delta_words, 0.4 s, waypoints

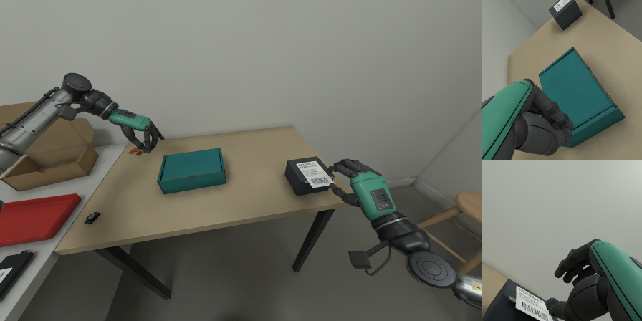R 242 320 306, -16 50 85, -9 -87 49, 30, tips 15 24 125, 21 69 126, 4 70 125, -13 70 121, -27 72 109. L -320 300 440, 0 100 0, -98 0 -20, 0, tips 14 -39 124, 21 -48 125, 4 -50 125, -12 -51 122, -28 -90 109. Base. Head 10 29. Camera 452, -2 63 77, 100 3 0

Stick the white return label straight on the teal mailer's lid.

R right 1 down 47 away 5 open 1t500499499i500500499m500499500r500501500l500500500 L right 0t500497499i500499500m501501500r500500500l500500500 B500500500
